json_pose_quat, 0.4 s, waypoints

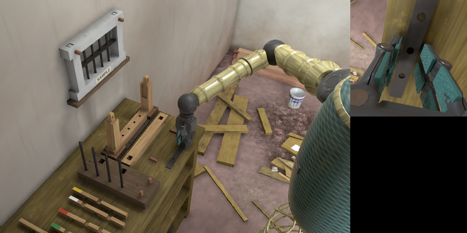R 576 -375 29, 0 0 -100, 95 -31 0, 31. Base. Camera 489 704 1214, 9 -72 -69, -98 -17 4
{"arm": {"position": [0.576, -0.375, 0.029], "rotation": [0.000, -0.808, -0.589, 0.001], "gripper": 0.031}, "base": [0.000, 0.000, 0.000]}

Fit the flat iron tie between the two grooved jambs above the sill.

{"arm": {"position": [0.577, -0.375, 0.017], "rotation": [0.000, -0.808, -0.589, 0.000]}}
